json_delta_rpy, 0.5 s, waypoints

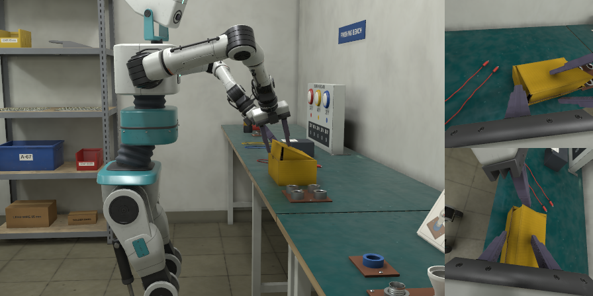R 508 22 129, 27 39 -88, 96 1 29, 67. L 520 133 119, 61 -23 -76, -13 -97 19, 0. Base. Camera 215 -1750 393, 5 99 -15, 100 -5 0

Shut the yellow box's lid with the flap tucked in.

{"right": {"position": {"x": -8.4, "y": 0.6, "z": -25.2}, "rotation": {"roll": -0.6, "pitch": 2.9, "yaw": 0.4}, "grip": 0.51}, "left": {"position": {"x": 1.2, "y": 0.4, "z": -0.7}, "rotation": {"roll": 0.0, "pitch": 0.1, "yaw": 0.0}}}
